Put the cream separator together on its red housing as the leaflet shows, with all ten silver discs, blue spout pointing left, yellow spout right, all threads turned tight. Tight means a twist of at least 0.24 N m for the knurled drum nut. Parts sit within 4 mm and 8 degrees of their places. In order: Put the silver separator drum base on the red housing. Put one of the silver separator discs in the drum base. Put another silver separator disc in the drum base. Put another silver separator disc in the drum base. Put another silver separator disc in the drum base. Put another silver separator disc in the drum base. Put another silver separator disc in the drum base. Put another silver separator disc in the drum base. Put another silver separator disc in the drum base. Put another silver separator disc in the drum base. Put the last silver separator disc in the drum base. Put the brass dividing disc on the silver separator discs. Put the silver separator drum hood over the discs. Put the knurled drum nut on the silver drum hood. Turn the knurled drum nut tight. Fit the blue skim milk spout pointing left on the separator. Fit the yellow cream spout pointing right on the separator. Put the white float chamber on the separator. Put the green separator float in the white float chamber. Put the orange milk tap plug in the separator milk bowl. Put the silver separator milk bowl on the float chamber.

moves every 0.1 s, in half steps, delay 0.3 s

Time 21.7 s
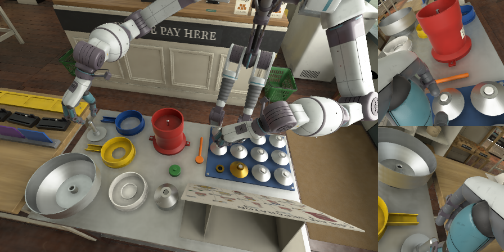C551 R395647383499600499432499426032t522532653i530584654m506584654e437606515 L545661360497598518599500513017t524468633i526415635m508446593e679628383

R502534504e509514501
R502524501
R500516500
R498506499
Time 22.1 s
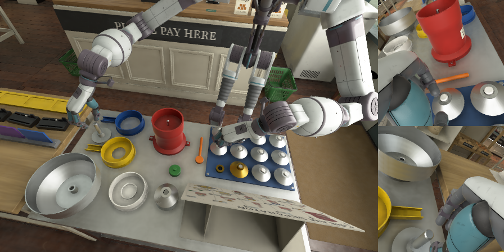C551 R396656384499600499432499426032t522532653i530584654m506584654e439609516 L545661360497598518599500513017t524468633i526415635m508446593e679628383

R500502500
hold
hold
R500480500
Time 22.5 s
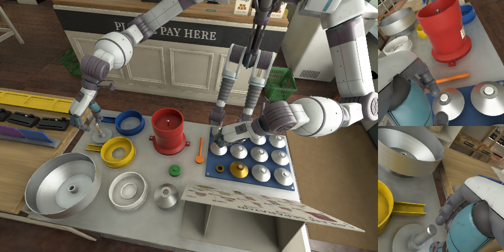C551 R396658384499600499432499426032t522532653i530584654m506584654e439610516 L545661360497598518599500513017t524468633i526415635m508446593e679628383

R500462500
R498448499e487480501
R503446500500498500500e488482499
R512448497500490500500e487478501
R525458493502482501500e486476502
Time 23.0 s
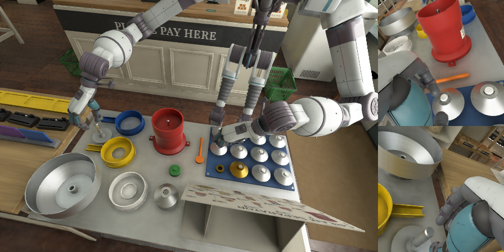C551 R396653384499600499432498426032t522532653i530584654m506584654e438607516 L545661360497598518599500513017t524468633i526415635m508446593e679628383

R531474490501476498500e489482502
R531492490501478498500
R520512492500486500500
R507522497
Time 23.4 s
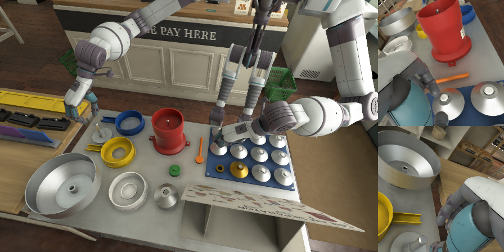C551 R399643382498600499439498420032t522532653i530584654m506584654e435603516 L545661360497598518599500513017t524468633i526415635m508446593e679628383

R500520500
hold
hold
hold
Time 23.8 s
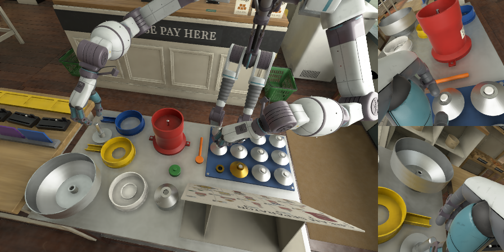C551 R403646381498600499447499416032t522532653i530584654m506584654e435603517 L545661360497598518599500513017t524468633i526415635m508446593e679628383

R500520500
R500540500
R502552501e514522500
R500548500e514524500 L500500500
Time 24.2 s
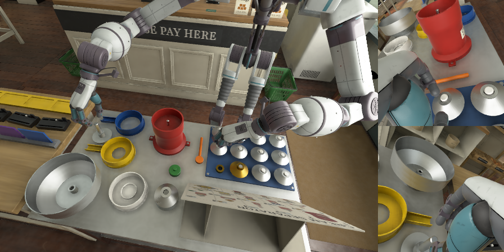C551 R403647381498600499446498416032t522532653i530584654m506584654e436604517 L545661360497598517599500513017t524468633i526415635m508446593e679628383

R500538500e512518501
R500524500500500500500e507510500
R500508500
hold
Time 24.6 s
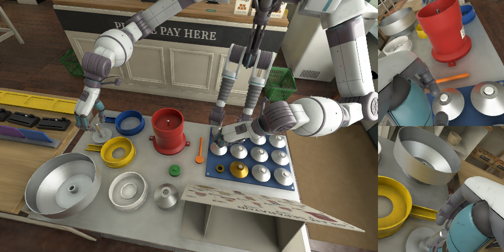C551 R402658381499600499446499416032t522532653i530584654m506584654e438608517 L545661360497598518599500513017t524468633i526415635m508446593e680628383

R500500500
hold
Rt500502500i500499500m500499500
Rt500505500i500495500m500495500
Rt500505500
Rt500505500i500495500m500495500
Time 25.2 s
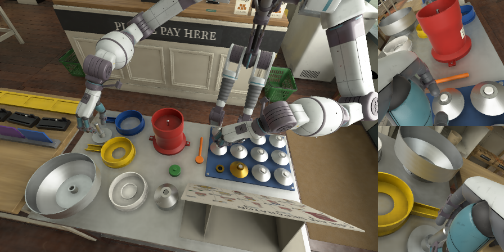C551 R403659381499600499446499416030t522533653i530583654m506584654e439608517 L545661360497598518599500513017t524468633i526415635m508446593e680628383

Rt500505500i500495500m500495500
Rt500504500i500495500m500495500
Rt499505500i500495500m500495500
Rt499505500i500495500m500495500
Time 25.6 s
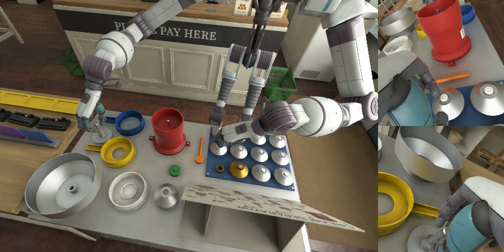C551 R403659381499600499446499416018t522539653i530577655m506578654e439608517 L545661360497598518599500513017t524468633i526415635m508446593e680628383

Rt500505500i500495500m500495500
Rt500500499i500494500m500501500
Rt501507498i500497499m500498499
Rt502517494i500492496m500494497
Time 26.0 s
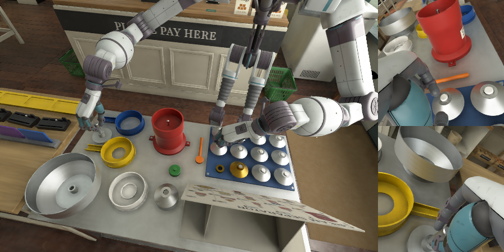C551 R403658381499600499446499416009t521542654i530571655m506573655e439608517 L545661360497598518599500513017t524468633i526415635m508446593e680628383

Rt502521493i500490495m500492497
hold
Rm501492497
Rt501517494
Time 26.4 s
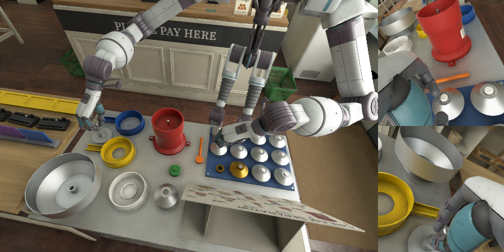C551 R403659381499600499446499416005t522545653i530569654m505573655e439608517 L545661360497598518599500513017t524468633i526415635m508446593e680628383

Rm501491496
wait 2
R500486500
R503470500500498500500
R517450500500494500500t501518494
R536436498500490500500e485476507
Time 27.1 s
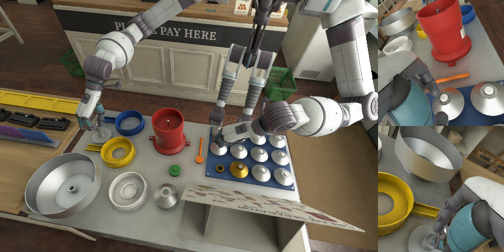C551 R403658381499600499446499416004t522546653i531568653m505573655e438608517 L545661360497598518599500513017t524468633i526415635m508446593e680628383

R557428496500482500500t501520492i499490496m501490495e485474507
R572428495501476498500t501522491i499488495m501488494e484472506
R580428495501476498500t501523491e484472501
R584432496501478498500m502487494e485478497
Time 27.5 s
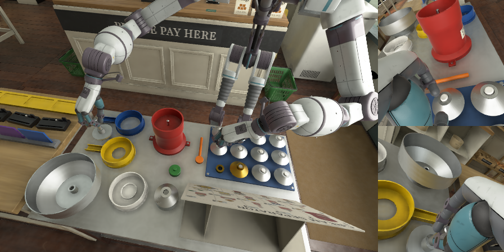C551 R408648381498600499451498413003t522547653i531568653m505573655e435603518 L545661360497598518599500513017t524468633i526415635m508446593e680628383

R584432496501480498500e486480492
R584434496501480498500e488484486
R585432494500478497500e490486480
R588436494501478498500e489490475
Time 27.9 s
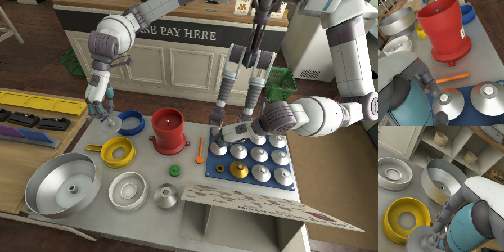C551 R427631380498600499468499405002t522547652i531566653m505574655e432598518 L545661360498598518599500513017t524468633i526415635m508446593e680628383

R591440493501478498500e492496467
R595450494501478498500e495504462
R601464493501478498500e500514458
R605476494501478498500e505522455
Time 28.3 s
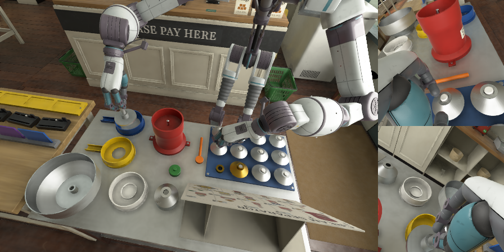C551 R443619378498600499482498402002t522547652i531566653m506574655e430596512 L545661360497598518599500513017t524468633i526415635m508446593e679628383

R608486493500478497500e511528454
R605500494498478499500e514532453
R591514493500478500500e516532460
R572526495501482498500i498490496m501486493e517530473
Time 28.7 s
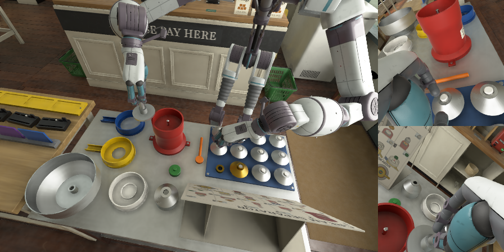C551 R468612377499600499500499400002t522547652i531566653m506574655e431600503 L545661360497598517599500513017t524468633i526415635m508446593e679628383

R541532497501488498500e515522493
R514536500e509516509
R500518500
hold
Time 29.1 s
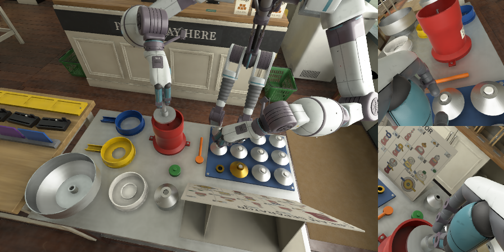C551 R483616375499600499512499401002t522547652i530566653m505574655e435606497 L545661360497598517599500513017t524468633i526415635m508446593e680628383

hold
hold
R500504503493500503500
R501508506489500505500
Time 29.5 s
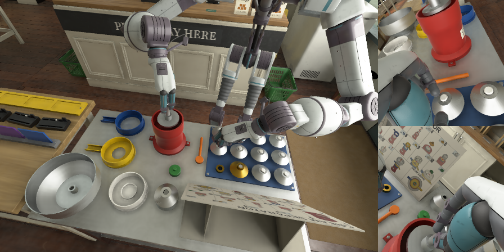C551 R484620375499600499513499401002t522547652i530567653m505574655e435607498 L545661360497598518599500513017t524468633i526415635m508446593e679628383

R500512507492500504500
R499514504m502485492
R500520500
R501526498
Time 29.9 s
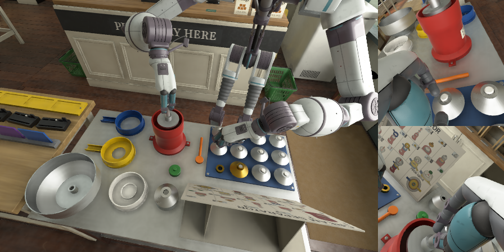C551 R484621376497600495513495401002t522547652i530566653m505574655e435607502 L545661360497598518599500513017t524468633i526415635m508446593e680628383

R500524500m501486493
R500518500e494492508
Re493488507
R500502500i499491496m501484492
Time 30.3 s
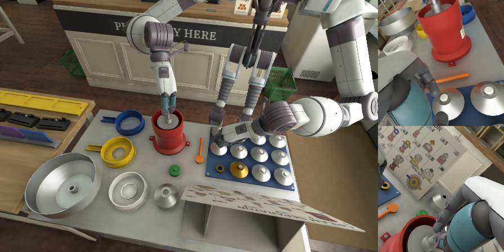C551 R484626376497600494513495401002t522547652i530566653m506574655e436608504 L545661360497598518599500513017t524468633i526415635m508446593e680628383

hold
hold
Rt501517494i499493497m501488494 L480496503
Rt500506498i500498499m501496498 L464492506
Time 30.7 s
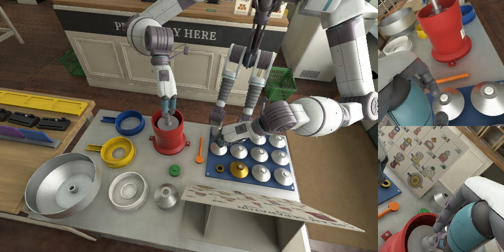C551 R484628376497600494513495401002t521547652i530566653m505574655e436607505 L545661360497598517599500513017t524468633i526415635m508446593e680628383

R500488500t500499500i500501500m501500500 L464502506499500502500
R500474500m500501500 L477518505
R500450500t500499500i500501500 L489530505
R498436499i500501500m500500499 L497532500
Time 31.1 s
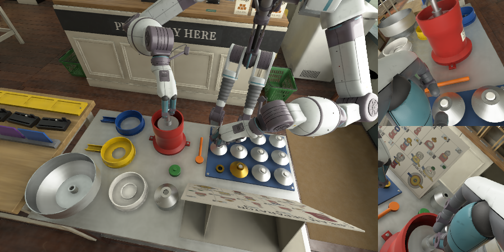C551 R484627376497600494513495401005t521546652i530567653m505576655e435607504 L539661361497598517599501513018t524468633i526415635m508446593e674629382

R482446484501504498500t500498499i500503500m500502499 L500528500
R462470468501510498500t500492500i500509501m500506500 L500520500
R439494447501516498500t500489501i500513501m500508500e503510461
R424510434503518500500t500490501i500512501m501506500e507516456 L500502500
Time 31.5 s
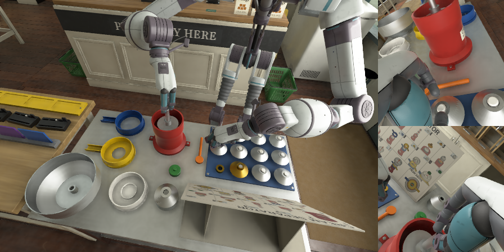C551 R483617376497600494513494401007t521545652i530568653m505576654e433603500 L538666362497598517599501513018t524468633i526415635m508446593e673632384

R419520428503518500500m501503500e508514454
R417520426500518500500t500497500e510510455
R416522428500518500500e510510455
R418522429500516500500e509510453
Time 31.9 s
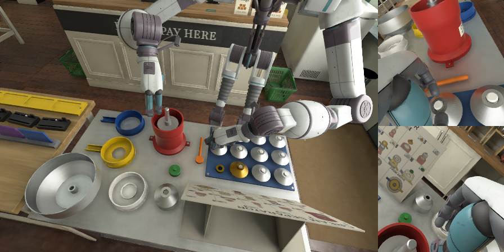C551 R469617364498600496501496400029t521534653i530582654m506584654e433605491 L538668362497598517599501513018t524468633i526415635m508446593e673632385

R418524429500516500500e498490454
R416524428500516500500e493476455
R413520428499518502500
R415524430499518502500e500480448
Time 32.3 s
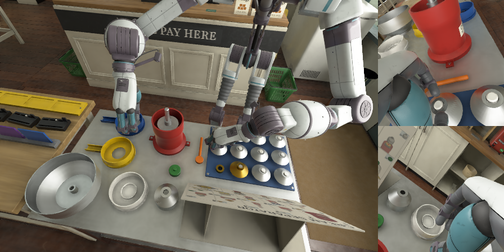C551 R449622347499600498488498401031t521532653i530584654m506585654e435605480 L538668362497598517599501513018t524468633i526415635m508446593e674632385

R416526428499518502500e497476446 L500502500
R415524430499518502500
R425536437500516500500e506484447
R438542446499516502500e503480458
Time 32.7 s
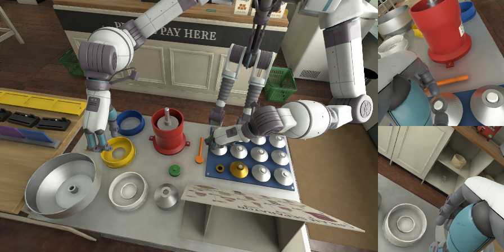C551 R433626334500600499477499403031t521532653i530584654m506585654e434600469 L538668362497598517599501513018t524468633i526415635m508446593e673632385

R459544468499512502500
R484542488
R498526499
hold
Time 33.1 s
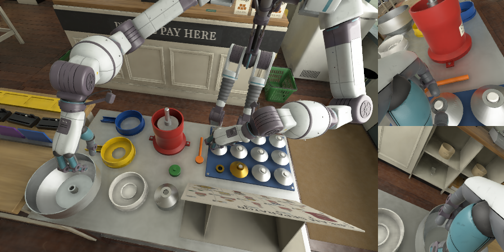C551 R418634322500600500465500406031t521532653i530584654m506585654e435597458 L538668362497598517599501513018t524468633i526415635m508446593e673632385

hold
hold
hold
hold
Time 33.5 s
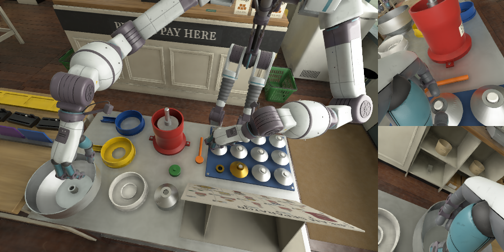C551 R417638321500600500464500407031t521532653i530584654m506585654e435598459 L538668362497598517599501513018t524468633i526415635m508446593e673632385

hold
L500502500
hold
L498502499500502500500
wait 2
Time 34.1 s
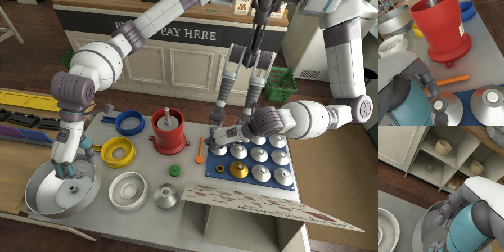C551 R417638321500600499464499407031t521532653i530584654m506585654e435598459 L538669362497598517599501513018t524468633i526415635m508446593e673632385

hold
Lt500497500i500503500
Lt500495500i500505500
hold
Lt500501500i500500501
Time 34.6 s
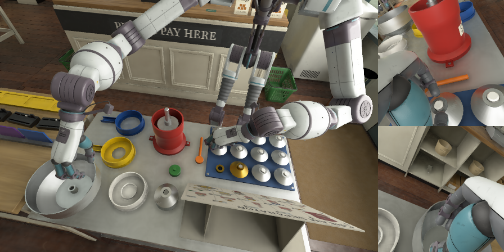C551 R417638321500600499464499407031t521532653i530584654m506585654e435598459 L538669362497598517599501512017t524468633i526416635m508446593e673632385

Lt500500499i500501499
Lt500499499i500503499m500500497
Lm500501496
Lt500497499i500503499m500500496
Lt500497499i500503499m500500496
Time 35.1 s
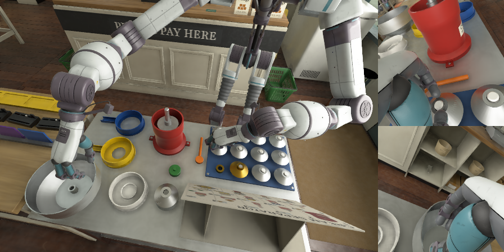C551 R417638321500600499464499407031t521532653i530584654m506585654e435598459 L538669362497598517599501512013t524466633i526419635m508446592e673632385

Lt501496499i501504499m500500496
Lt500498500i500502499m500500496
Rt500496500i500504500m500503500 L500498500t500499500
Rt500492500i500508500m500507500 L502494501i500502500
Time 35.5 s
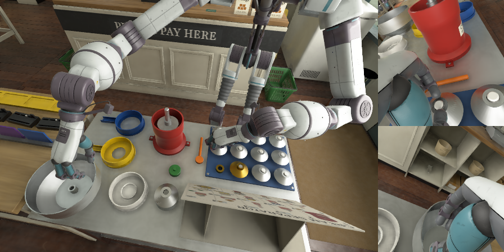C551 R417638321500600499464499407031t521532653i530584654m506585654e435598459 L538669362497598517599501512011t524464632i526420635m508446586e673632385

Rt500490500i500510500m500510500 L500482500t500498500
Rt500489500i500511500m500511500 L500464500
Rt500489500i500511500m500510500 L492446501i500503499
Rt500489500i500511500m500510500 L479432505t500497499
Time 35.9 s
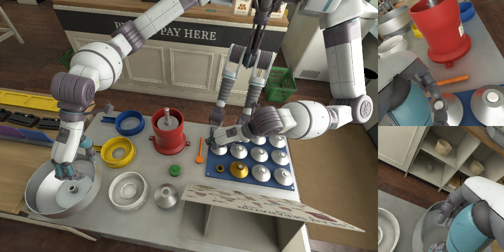C551 R417638321500600499464499407046t521525653i530591654m506592654e435598459 L538667362497598517599501512011t524464633i526421635m508446584e673632384

Rt500489500i500510500m500510500 L461424509501500498500
R497502500t500489500i500510500m500511500 L443420511
Rt500489500i500510500m500511500 L431422514
Rt500489500i500511500m500511500 L427424517
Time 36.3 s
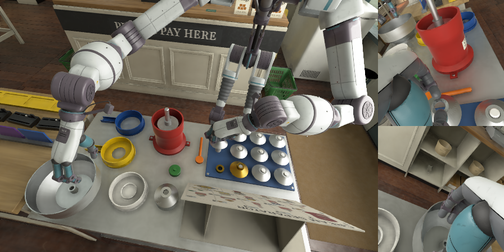C551 R417638321500600499464499407073t521511653i530606654m506605655e435598459 L534653363497598517599501512011t524464633i526421635m508446584e668630379

Rt500490500i500509500m500509500 L426424518
L424424517
L425426515
L425428515
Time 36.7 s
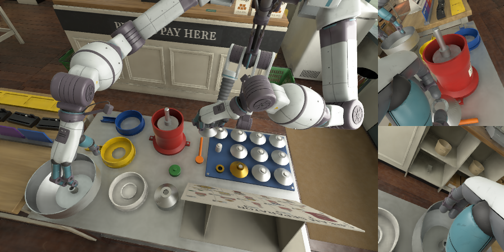C551 R417638321500600499464499407102t521497653i530619654m506619655e435598459 L519637366497598518599500512011t524464633i526421635m508446584e650628371

L422430516
L417436517
L413454519498498499500
L413478519
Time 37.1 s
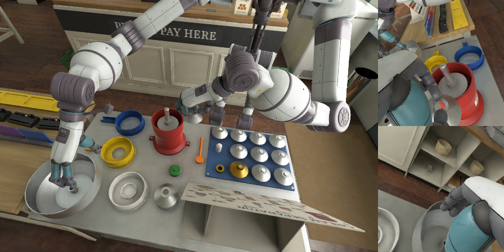C551 R417638321500600499464499407106t521494653i530621654m506621655e435598459 L500619371498598518599500512011t524464633i526421635m508446584e629623364

L427504517500500500500
L456528510t501496499i501503499
L480540503t501496498i501504498m500499498
L496542502t501495498m500499497
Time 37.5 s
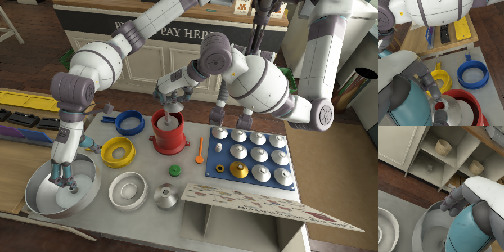C551 R417638321500600499464499407106t521494653i530621654m506621655e435598459 L485616374499598518599499512011t524464633i526421635m508446584e610618363

L502530501t500497499i500503499
Lm501500500
R500500500 Lm500500502
hold
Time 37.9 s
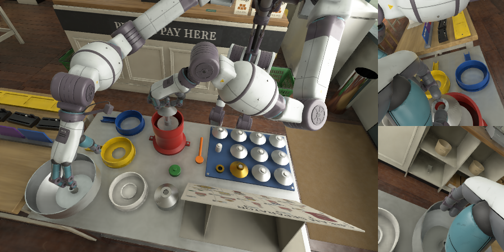C551 R417638321500600499464499407106t521494653i530621654m506621655e435598459 L482623375499598518599499512011t524464633i526421635m508445581e610622366

hold
L500502497509500501500
L500502497516500502500
L500504497522500501500
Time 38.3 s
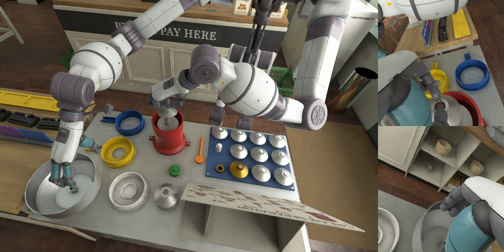C551 R417638321500600499464499407106t521494653i530621654m506621655e435598459 L482624375498598518599499512011t524464633i526421635m508445583e611622366

L500502497522500501500
L498502496522500503500
L500504497520500502500
L501512498
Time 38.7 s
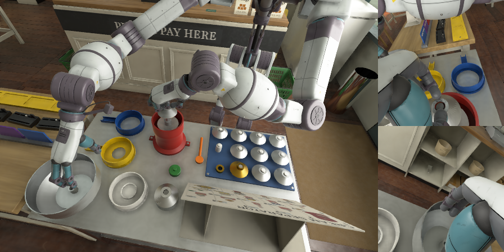C551 R417638321500600499464499407106t521494653i530621654m506621655e435598459 L482624375498595531599498512011t524464633i526421635m508445583e611623368

L500518500504500501500
L500530500
L500538500
L500550500
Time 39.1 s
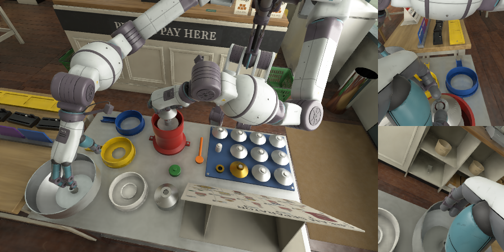C551 R417638321500600499464499407106t521494653i530621654m506621655e435598459 L482627375497591540599498512011t524464633i526421635m508445583e611626370

L500558500
L502550501
L500530500
L500514500m500501501
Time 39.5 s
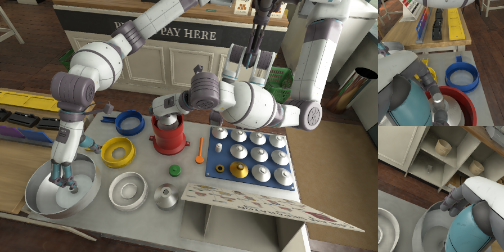C551 R417638321500600499464499407106t521494653i530621654m506621655e435598459 L482638375497591540599498512011t524464633i526421635m508445583e613629373

hold
hold
hold
Lt500498499i500502499
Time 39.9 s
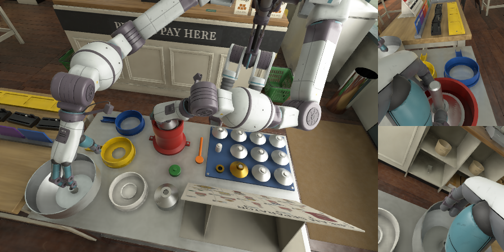C551 R417638321500600499464499407106t521494653i530621654m506621655e435598459 L482640375497591540599498512011t524464633i526421635m508446584e614631374

L500496500t500499500i500501500
L500490500t500501500i500499500
L501484498
L505472493t500502500i500498500
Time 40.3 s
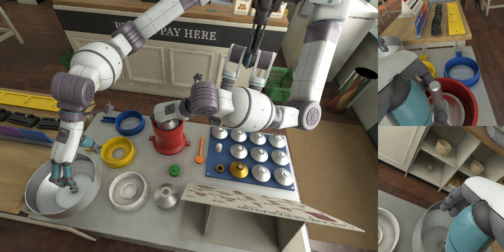C551 R417638321500600499464499407106t521494653i530621654m506621655e435598459 L482640375497592540599498512011t524464633i526421636m508446584e614630374

L511462481498502499500t500504500i499495500m500500504
L525466454496504499500t500503500m500500506
L541478429493504500500m500500507
L560492420494504498500
